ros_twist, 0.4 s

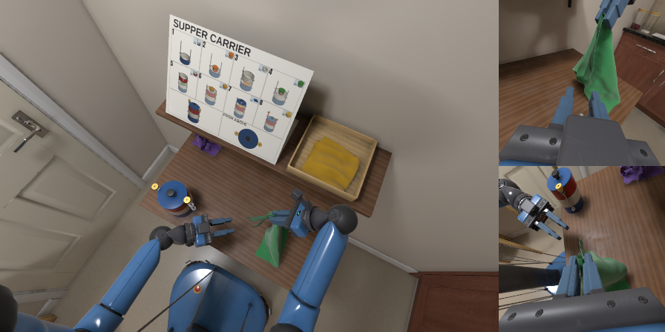R 476 -64 262, -16 65 -74, 98 -1 -22, 12. L 396 66 174, 63 -71 -30, -75 -66 0, 28. Base. Camera 293 -51 1037, 36 17 -92, 47 -88 2

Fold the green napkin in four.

right_twist: {linear: {x: -0.001, y: 0.012, z: 0.001}, angular: {x: -0.22, y: -0.13, z: 0.04}}
right_gripper: {position: 0.007}
left_twist: {linear: {x: 0.000, y: 0.000, z: 0.000}, angular: {x: 0.00, y: 0.00, z: 0.00}}
left_gripper: {position: 0.028}
cmd_vel: {linear: {x: 0.000, y: 0.000}, angular: {z: 0.000}}
